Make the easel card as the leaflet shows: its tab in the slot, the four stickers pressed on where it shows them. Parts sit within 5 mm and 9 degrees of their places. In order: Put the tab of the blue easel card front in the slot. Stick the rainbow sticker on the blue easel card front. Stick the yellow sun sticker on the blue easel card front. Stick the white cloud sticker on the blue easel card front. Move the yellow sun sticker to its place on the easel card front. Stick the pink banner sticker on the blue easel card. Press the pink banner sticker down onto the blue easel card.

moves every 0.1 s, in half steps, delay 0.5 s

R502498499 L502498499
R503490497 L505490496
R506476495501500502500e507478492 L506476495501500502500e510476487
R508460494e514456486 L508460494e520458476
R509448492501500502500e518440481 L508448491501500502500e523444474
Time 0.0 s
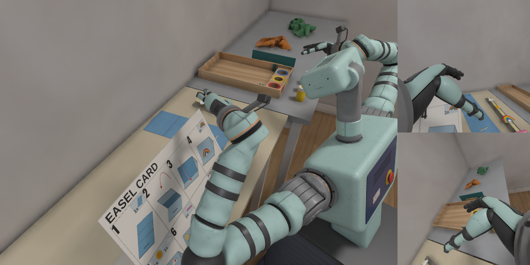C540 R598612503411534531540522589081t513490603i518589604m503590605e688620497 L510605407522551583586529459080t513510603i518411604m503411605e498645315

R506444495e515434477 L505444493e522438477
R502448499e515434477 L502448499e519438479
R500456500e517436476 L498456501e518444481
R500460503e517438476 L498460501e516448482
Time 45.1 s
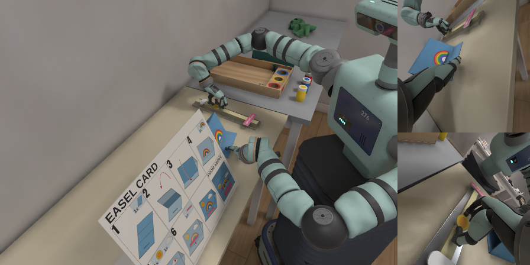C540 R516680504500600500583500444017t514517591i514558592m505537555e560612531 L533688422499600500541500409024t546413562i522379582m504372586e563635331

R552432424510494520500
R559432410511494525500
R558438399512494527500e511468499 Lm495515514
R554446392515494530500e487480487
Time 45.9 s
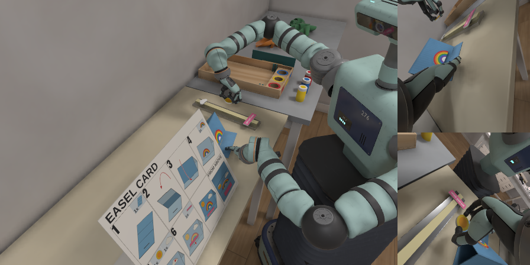C540 R528659485482598509583520448018t514517591i514558592m505538553e569601536 L533688422499600500541500409024t546413562i522379582m504372586e563635331

R431540416522488549500e417518395 Lm496514512
R416552441521488545500e440518413 Lm496516513
R417554464517492537500e460520434
R431544486512494529500 Lm496515513
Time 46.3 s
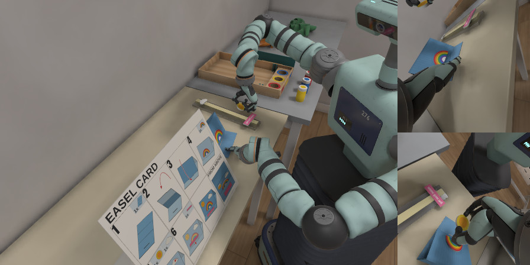C540 R535651461454586522576551460018t514517591i514558592m505538553e560598529 L533687422499600500541500409024t546413562i522379582m503371586e563635331

R451532496507494517500
R473518500503496509500
R489508501
R496502501 Lm495514512
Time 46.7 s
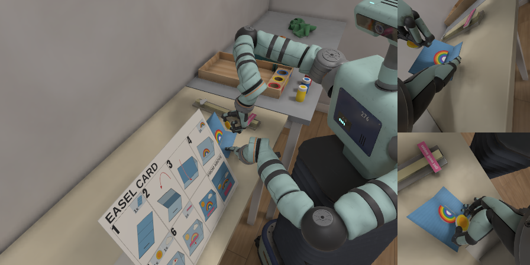C540 R518660445427561530556579476018t514517591i514558592m505538553e541602507 L533688422499600500541500409025t546413562i522379582m504371586e563636331

hold
hold
hold
hold
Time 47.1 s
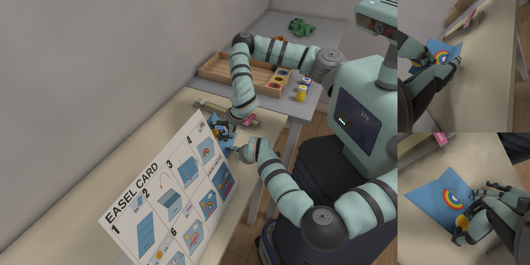C540 R509665444419550531547586482018t514518591i514558592m505538553e538605501 L533688422499600500541500409024t546413562i522379582m504371586e563635331

Lm496514513
R499500502
hold
R499498502
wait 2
R489510503502496501500
R480520504502492501500
R480518504500494500500
R484510505 Lm496515514
hold
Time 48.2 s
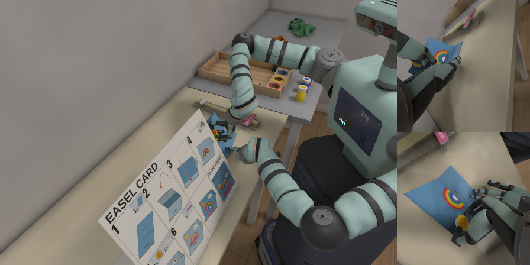C540 R508666444419550531547586482018t514518591i514558592m505538553e538606502 L533688422499600500541500409025t546413562i522379582m504371585e563635331

hold
hold
R500498500t500509497i502489496 Lm498515514
Rt500503499i501496499 Lm499515514
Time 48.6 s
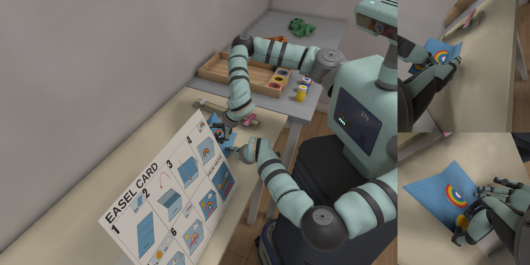C540 R505669444418550528547587484018t514518591i514558592m505538553e538608502 L533688422499600500541500409025t546413562i522379582m504371585e563635331

Rt500499500i500501500
Rt500498500
Rt499497500i499502500 Lm499516514
Rt499497500i499503500
Rt499497500i499504500 Lm500516514
Ri499504500 Lm500516514
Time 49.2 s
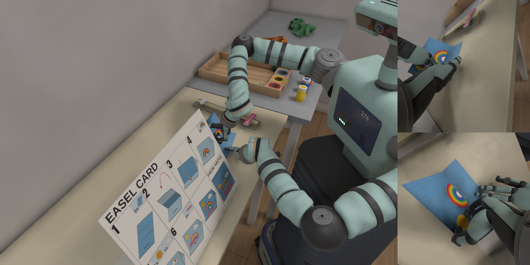C540 R504669445418550528547587484018t514517591i514558592m505538553e538608502 L533688422499600499541500409025t546413562i522379582m502370585e563635331

Ri499504500
hold
R502498501t500498500i499505500m500499502
R504496499t500498499m500499505 Lm500516515
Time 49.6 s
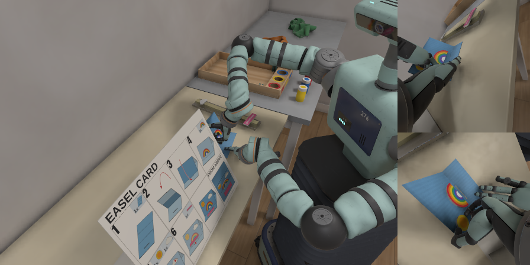C540 R504669445418550528547587484022t513514591i514560592m505538553e538608502 L533688422499600500541500409025t546413562i522379582m502371585e563635331

R509492497t499497500
R516490495t500499500m500500505 Lm500517515
R520486498m500500505 Lm500517515
R524470510497500495500 Lm500516514
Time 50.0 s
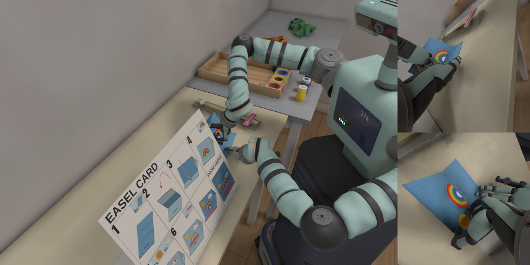C540 R504669445418550528547587484026t513513591i513564592m505538553e538608502 L533688422500600500541500409025t546413562i522379582m503371585e563635331

R527454528494502487500 Lm500517514
R516444560489506475500m500500501
R503438594485510463500t500503500i500497500
R490444615480512458500t500503499i500498499 Lm500517515
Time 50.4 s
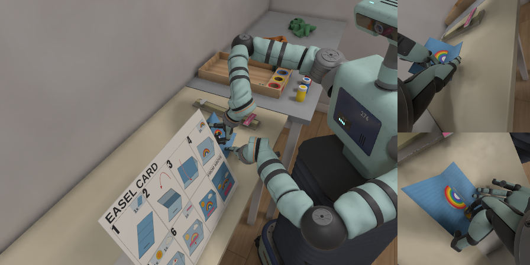C540 R507668444418550528547587484029t513510591i513568592m505537559e538607502 L533688422500600500541500409025t546413562i522379582m503371585e563635331

R480458624477512455500t501507498i501494498m500500499
R475476629477512455500t500503500i500499500m500500501 Lm500518515
R470496629479512455500t500504499i500496499m500500499 Lm500517515
R469518627479512455500t500499501i500500501m500500501
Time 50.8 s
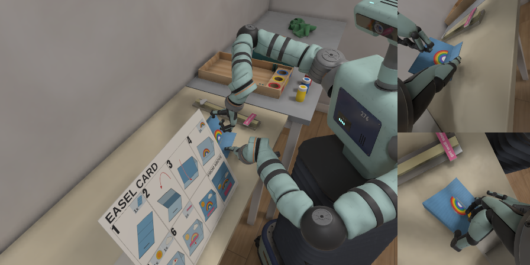C540 R511658453426562526558578477029t513511591i513568592m505537562e543602511 L533688422500600500541500409025t546413562i522379582m504371585e563635331

R468538622481512456500t501500500i500497500m500500499
R470556612483512456500t501505499i501493499m500500498
R473564596483510461500t500499500i500501500m500500501 Lm501517515
R480560567488508471500m500500501
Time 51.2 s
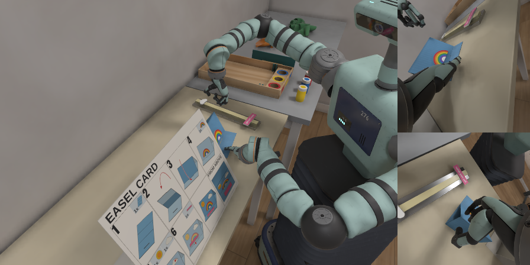C540 R508652481454587518577549460022t513516590i513564591m505537562e559598528 L533688422500600500542500409025t546413562i522379582m503371585e563635331

R489552539495504482500
R496532518501502492500t500499500
R501514504501500496500 Lm500517515
R502504501
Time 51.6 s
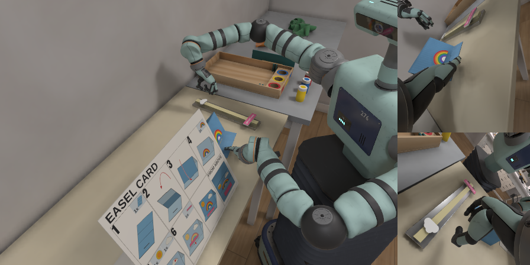C540 R502662506488599504584513447017t514518590i514559590m505537561e557602528 L533688422499600500542500409025t546413562i522379582m503371585e563635331

R501500498502500501500
R501498498
hold
hold
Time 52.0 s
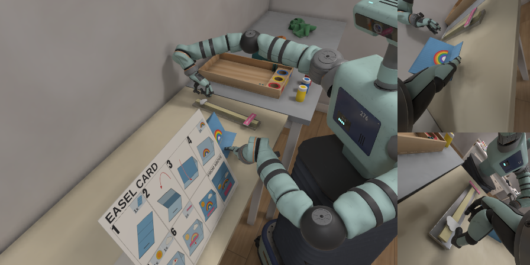C540 R500671514500600499583500444022t513516590i514563591m505537562e549610520 L532688422499600500542500409025t546413562i522379582m504371585e563635331

hold
hold
R503496497
hold
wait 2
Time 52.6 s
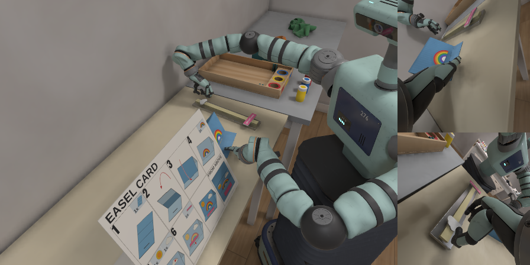C540 R500672514500600500583500444022t514516590i514563591m505537562e548611519 L533688422500600500542500409025t546413562i522379582m504371585e563635331

R503522497 Lm500517516
R503544497
R501540498
R501526498
R501512498 Lm500517515
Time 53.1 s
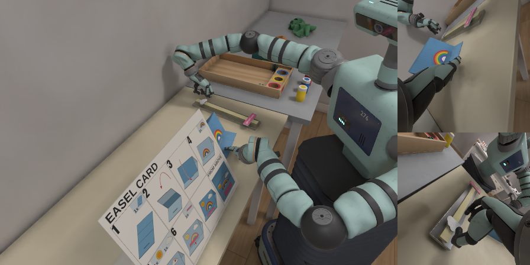C540 R500672514500600500583500444022t514516590i514563591m505537562e549611520 L533688422500600500542500409025t546413562i522379582m504371585e563635331

hold
Ri500500501
Lm500516514
Rt500505500i500495501 Lm500517514
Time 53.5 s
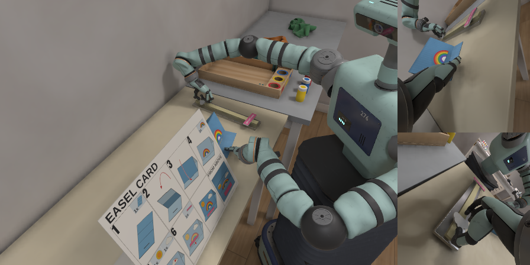C540 R500680514500600500583500444022t514516590i514563591m505537562e548615518 L533688422499600500542500409025t546413562i522379582m504371586e563635331

Rt501511500i501490501 Lm500516514
Rt501511500i501489501 Lm500516514
Rt500501500i500501500 Lm500517514
Rt500503498i500500498m500500498
Rt501508497i501495497m500500497 Lm500517514
Rt501509497i501493497
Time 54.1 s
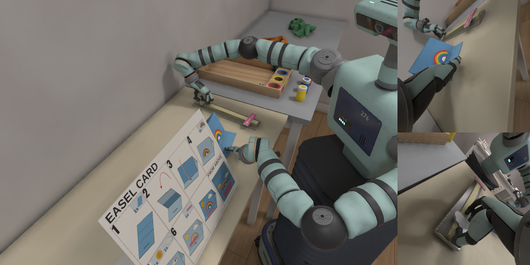C540 R500680514500600500583500444020t514516590i514562591m505537562e547616518 L533688422499600500542500409025t546413562i522379582m503371586e563635331

Rt501511497i501490497m500500497 Lm500518515
Rt502513496i502490497
Rm500500497
Ri502490496
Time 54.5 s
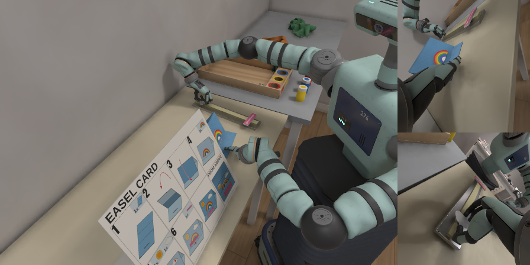C540 R500680514500600500583500444014t514520590i514557590m505537562e547616518 L533688422499600500542500409025t546413562i522379582m503371585e563635331

R505498497m500500497 Lm501518515
R505496497t501513495
R505490497
R503486499m500501498 Lm500518515
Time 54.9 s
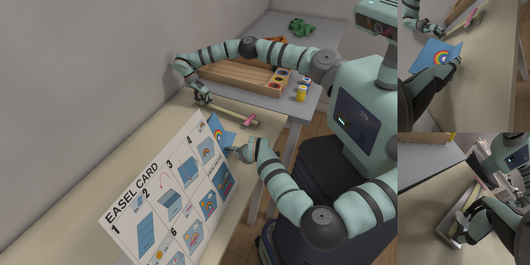C540 R500680514500600500583500444012t514521590i515555590m505537558e547616518 L533688422499600500542500409024t546413562i522379582m503372586e563635331

R504470495
R506448487
R513422475504498508500
R523400457510494520500
